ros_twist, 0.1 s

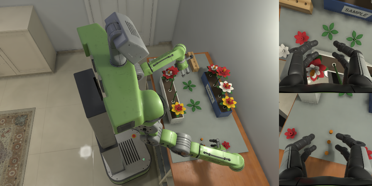R 472 -340 93, 1 64 -77, 100 -2 -1, 55, tips 18 -36 147, 18 36 147, -18 36 146, -18 -35 146. L 566 183 215, 34 -1 -94, -4 -100 0, 40, tips 18 28 147, 18 -28 147, -18 -28 147, -18 28 147. Base. Camera -101 -500 1314, 22 48 -85, 92 -39 2

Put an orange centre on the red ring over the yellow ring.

right_twist: {linear: {x: -0.005, y: -0.046, z: -0.096}, angular: {x: 0.00, y: 0.01, z: 0.04}}
right_gripper: {position: 0.056}
right_thumb: {thumb_x: 0.000, thumb_y: 0.000, thumb_z: 0.000}
right_index: {index_x: 0.000, index_y: 0.000, index_z: 0.000}
right_middle: {middle_x: 0.000, middle_y: 0.000, middle_z: 0.000}
right_ring: {ring_x: 0.000, ring_y: 0.000, ring_z: 0.000}
left_twist: {linear: {x: 0.000, y: 0.000, z: 0.000}, angular: {x: 0.00, y: 0.00, z: 0.00}}
left_gripper: {position: 0.039}
left_thumb: {thumb_x: 0.000, thumb_y: 0.000, thumb_z: 0.000}
left_index: {index_x: 0.000, index_y: 0.000, index_z: 0.000}
left_middle: {middle_x: 0.000, middle_y: 0.000, middle_z: 0.000}
left_ring: {ring_x: 0.000, ring_y: 0.000, ring_z: 0.000}
cmd_vel: {linear: {x: 0.000, y: 0.000}, angular: {z: 0.00}}
